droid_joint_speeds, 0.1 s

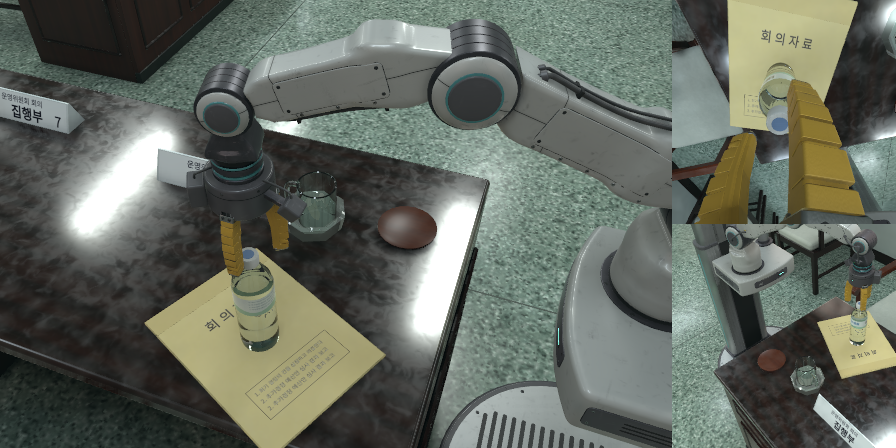R joints -15 58 50 72 15, 606 149 221, 0 0 -100, 0 -100 0, 61. Torso joints 504. Camera 295 645 844, 24 -66 -71, -94 -35 0

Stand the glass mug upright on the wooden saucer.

[0.20, -0.17, -0.06, 0.22, -0.21, 0.00, 0.000]
